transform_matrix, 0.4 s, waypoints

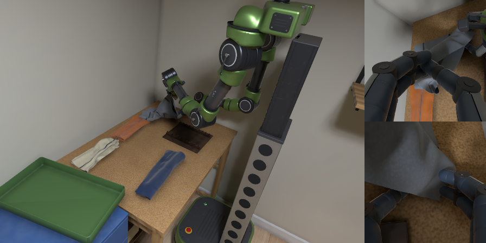R 544 -252 35, 64 -23 -74, -2 -96 28, 35, tips 0 -26 145, 12 25 147, -12 25 146. L 552 -131 245, 49 -62 -62, -79 0 -62, 0, tips 0 2 144, 12 0 145, -12 -2 147. Base. Camera -156 1123 939, 37 -77 -52, -86 -50 13
right matrix: 0.769 -0.015 0.639 0.544 0.169 -0.959 -0.226 -0.252 0.616 0.282 -0.735 0.035; gripper: 0.035; thumb: 0.000 -0.026 0.145; index: 0.012 0.025 0.147; middle: -0.012 0.025 0.146
left matrix: -0.382 -0.786 0.485 0.552 -0.788 0.003 -0.616 -0.131 0.483 -0.618 -0.621 0.245; gripper: 0.000; thumb: 0.000 0.002 0.144; index: 0.012 0.000 0.145; middle: -0.012 -0.002 0.147
base: 0.000 0.000 0.000

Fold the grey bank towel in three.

right gripper: 0.025; thumb: 0.000 -0.023 0.145; index: 0.012 0.019 0.147; middle: -0.012 0.021 0.146
left thumb: 0.000 -0.018 0.132; index: 0.012 0.016 0.136; middle: -0.012 0.016 0.136
